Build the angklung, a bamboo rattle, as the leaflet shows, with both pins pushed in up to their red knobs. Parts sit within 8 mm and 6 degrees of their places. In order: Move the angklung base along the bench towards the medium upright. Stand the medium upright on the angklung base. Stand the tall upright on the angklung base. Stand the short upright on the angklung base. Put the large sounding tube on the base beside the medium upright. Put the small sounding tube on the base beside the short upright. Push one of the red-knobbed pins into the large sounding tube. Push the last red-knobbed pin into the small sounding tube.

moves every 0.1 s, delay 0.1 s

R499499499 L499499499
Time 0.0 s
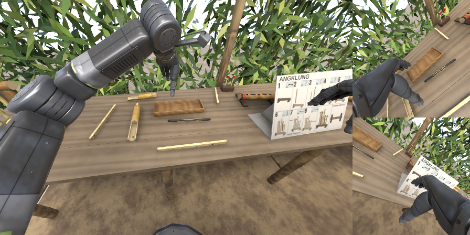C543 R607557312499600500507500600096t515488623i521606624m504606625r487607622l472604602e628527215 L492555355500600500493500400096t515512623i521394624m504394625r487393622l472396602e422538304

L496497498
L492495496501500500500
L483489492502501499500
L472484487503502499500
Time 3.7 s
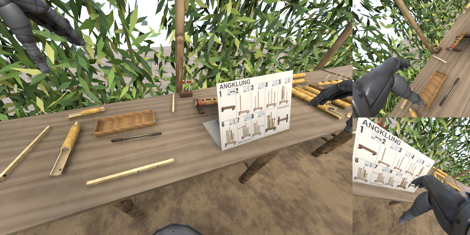C543 R607557312499600500507500600096t515488623i521606624m504606625r487607622l472604602e628527215 L427518327506597525477526406096t515512623i521394624m504394625r487393622l472396602e373538271

B538441472
B538442472
B536445473
B534448475
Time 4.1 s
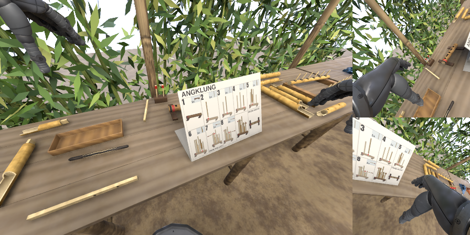C543 R607557312499600500507500600096t515488623i521606624m504606625r487607622l472604602e628527215 L427518327506597525477526406096t515512623i521394624m504394625r487393622l472396602e373538271

B532452477
B529457479
L497499498 B526461481
B522467484
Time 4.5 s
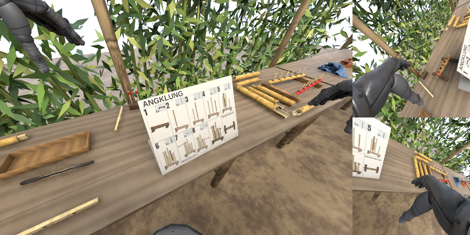C543 R607557312499600500507500600096t515488623i521606624m504606625r487607622l472604602e628527215 L427518327506597525477526406096t515512623i521394624m504394625r487393622l472396602e372538271

B517473487
B514479490
B510486493
B505493496
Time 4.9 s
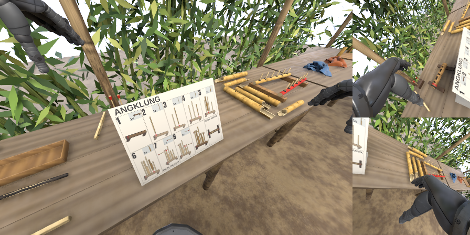C543 R606557312499600500507500600096t515488623i521606624m504606625r487607622l472604602e627527215 L426517327506597525477526406096t515512623i521394624m504394625r487393622l472396602e372538270

hold
hold
hold
hold
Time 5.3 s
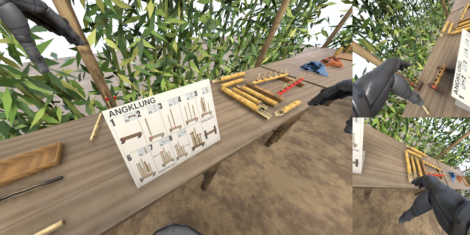C543 R607557312499600500507500600096t515488623i521606624m504606625r487607622l472604602e628527215 L426518327506597525477526406096t515512623i521394624m504394625r487393622l472396602e373538271

hold
R500499500 L501503502499499499500t500495501i500505501m500506500r500506500l500504502
R499498499 L502509505498498498500t500489501i500511501m500511500r500511500l500508504
L504520513497496496500t500489501i500512501m500512500r500512500l500507504
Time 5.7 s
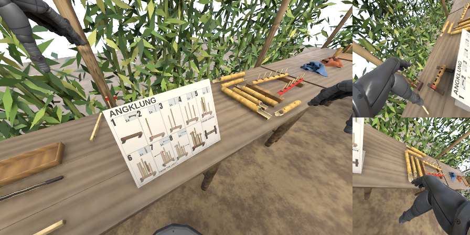C543 R607557313499600500507500600096t515488623i521606624m504606625r487607622l472604602e628527215 L427518327507597524477525406096t515511623i521396625m504395625r488395622l472397603e373538271

L507529520495495494500t500488500i500512500m500512500r500512500l500505502
L510539526493493492500t500496500i500501500m500501500r500506500l501506502
L512544529493492491500t500481500i500509500m500505500r500506500l501507503
L512545530493492491500t500496500i500503500m500504500
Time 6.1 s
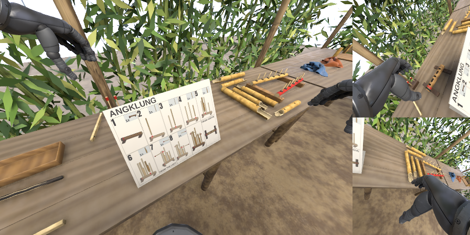C543 R607557312499600500507500600096t515488623i521606624m504606625r487607622l472604602e628527216 L430529335513598518486520403072t515497624i521410626m504409625r488410622l472406607e373543273

L512545529492493491500i500503500
L512546529492493490500m500502500
L512546529492492490500m500501500e505517507
L512547528492492489500m500501500
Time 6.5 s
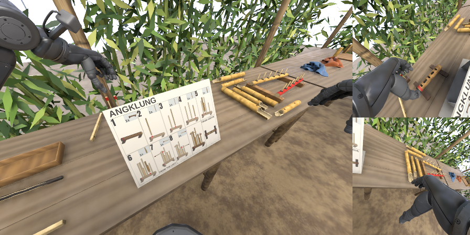C543 R607557312499600500507500600096t515488623i521606624m504606625r487607622l472604602e628527215 L436548347524597509498510400064t515492624i521414626m504413625r488413622l473411609e375551276

L512546527492492489500
L512547527492492488500
L513547527493492488500
L513546526493491488500
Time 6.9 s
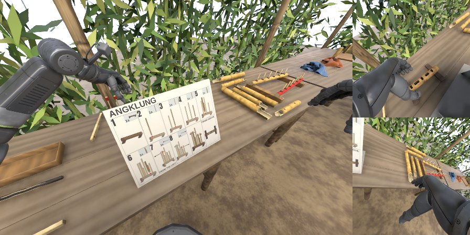C543 R607557312499600500507500600096t515488623i521606624m504606625r487607622l472604602e628527215 L442568358538592501510497401064t515493624i521413626m504413625r488413622l473411609e379559280

L513546524494491488500
L512544521495492490500
L509543517496494492500e509518504
L506537510497496494500
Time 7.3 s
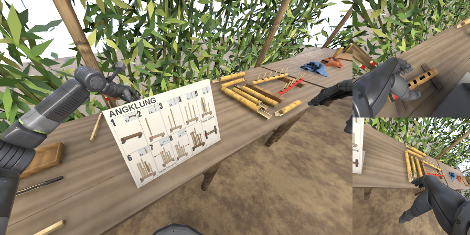C543 R607557312499600500507500600096t515488623i521606624m504606625r487607622l472604602e628527215 L448587368553585498520485403064t515493624i521413626m504413625r488413622l473411609e384568284

L502531505
L501520501500499499500
L500512500
hold
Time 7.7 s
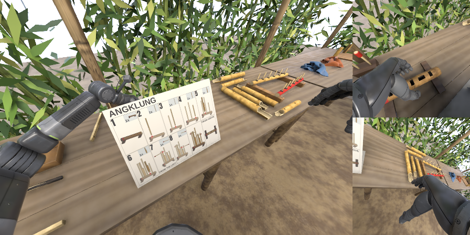C543 R607557312499600500507500600096t515488623i521606624m504606625r487607622l472604602e628527215 L450600372558582497523481404064t515493624i521413626m504413625r488413622l473411609e386573284

L499501499
hold
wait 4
L499498498
hold
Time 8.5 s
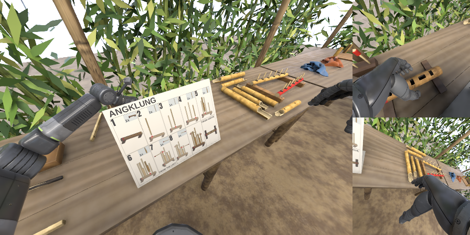C543 R607557312499600500507500600096t515488623i521606624m504606625r487607622l472604602e628527215 L450602372557582497523481404064t515493624i521413626m504413625r488413622l473411609e386574283

hold
hold
L499501499
L499504499
L500509499
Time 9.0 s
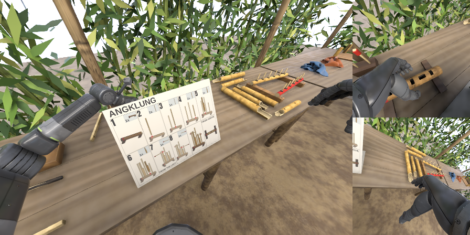C543 R607557312499600500507500600096t515488623i521606624m504606625r487607622l472604602e628527215 L449602371557582497523481404064t515493624i521413626m504413625r488413622l473411609e385574283

L500514500
L500516500
L500516499
L500512499
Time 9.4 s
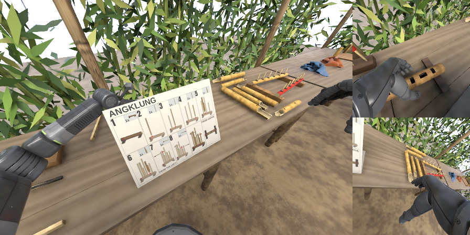C543 R607557312499600500507500600096t515488623i521606624m504606625r487607622l472604602e628527215 L450608372557582497523481404064t515493624i521413626m504413625r488413622l473411609e386576283

L499507499
hold
hold
hold
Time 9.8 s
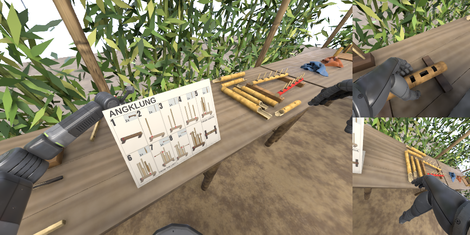C543 R607557312499600500507500600096t515488623i521606624m504606625r487607622l472604602e628527215 L450611371557582497523481404064t515493624i521413626m504413625r488413622l473411609e386578282

Lt500495500i500504500m500505500r500505500l500503500
hold
Lt500495500m500505500r500505500l499503500
Lt500496500i500504500m500505500r500505500l499504500
Lt500496500i500504500m500505500r500505500l500504500
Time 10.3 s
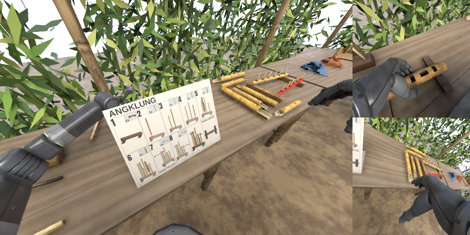C543 R607557312499600500507500600096t515488623i521606624m504606625r487607622l472604602e628527215 L450611371557582497523481404055t515488624i521417626m504419625r488419622l472415609e386578282

Lt500496500i500504500m500505500r500505500l500504500
Lt500496500i500505500m500505500r500505500l500504500
Lt500496500i500505500m500505500r500505500l500504500
Lt500496500i500506500m500505500r500505500l500504500
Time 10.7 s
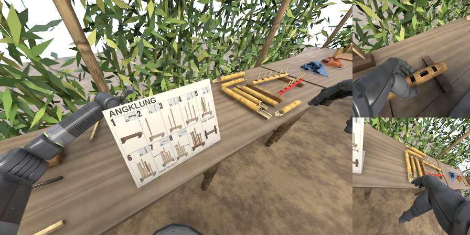C543 R607557312499600500507500600096t515488623i521606624m504606625r487607622l472604602e628527215 L450611371557582497523481404043t515483624i521423626m504426625r488425622l472421610e386578282

Lt500496500i500506500m500505500r500505500l500504500
Lt500496500i500502500m500500499r500505500l500504500
Lt500495499i500504499m500502499r500505500l500506500
Lt501484497i500509498m500504499l500506500
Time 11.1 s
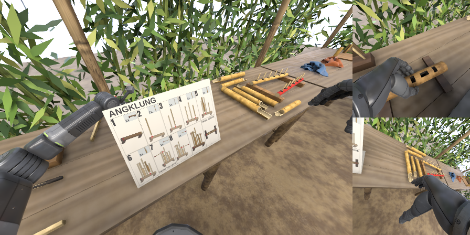C543 R607557312499600500507500600096t515488623i521606624m504606625r487607622l472604602e628527215 L450611371557582497523481404038t515481625i521427626m504428625r488432622l472426610e386578282

Lt502474493i500515496m500508498r500504499
L500498499t502472492i500516496m500508498r500504499
L500496499t502471492i499517496m500509498r500505499l500502500
L500490499l500502500
L499482500t501472491
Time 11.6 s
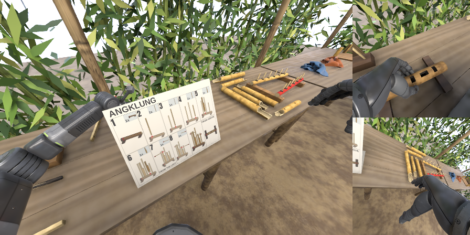C543 R607557312499600500507500600096t515488623i521606624m504606625r487607622l472604602e628527215 L450611371557582497523481405035t516478624i521428625m504429625r487433622l472432610e386578282

L499472499m501509497
L499464499
L499460499e500482506
L500462499
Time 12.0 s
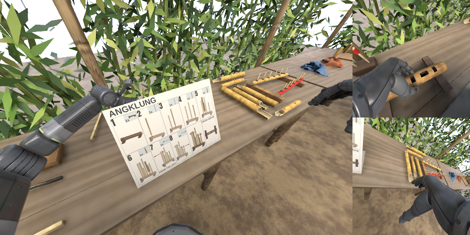C543 R607557312499600500507500600096t515488623i521606624m504606625r487607622l472604602e628527215 L450601371557582497523481405035t516478624i521428626m504429626r487433622l472433610e386574283

L500469499
L500479499
L499488500
hold
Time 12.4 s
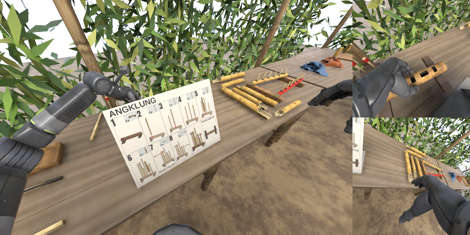C543 R607557312499600500507500600096t515488623i521606624m504606625r487607622l472604602e628527215 L450589371557582497523481404035t516478624i521428626m504429626r487433622l472433610e386569285

hold
hold
B499501500
B497504501
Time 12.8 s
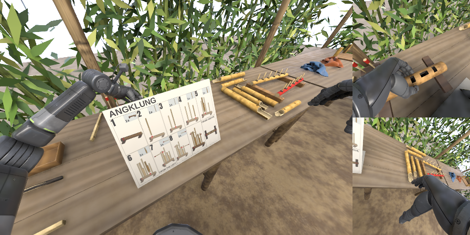C543 R607557312499600500507500600096t515488623i521606624m504606625r487607622l472604602e628527215 L450588372557582497523481404035t516478624i521428626m504429626r487433622l472433610e386569285

B493508503
B489513504
B485518505
Lt500472492r501505498 B482522507
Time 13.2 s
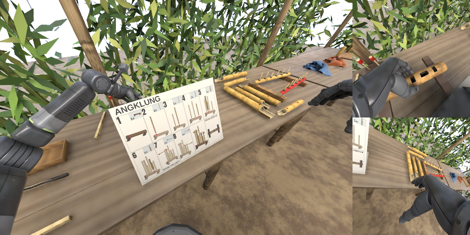C543 R606557312499600500507500600096t515488623i521606624m504606625r487607622l472604602e628527215 L449588371557582497523481404035t516478624i521428626m504429626r487433622l472433610e386569286

B479525508
B476529509
B472533510
B470536511
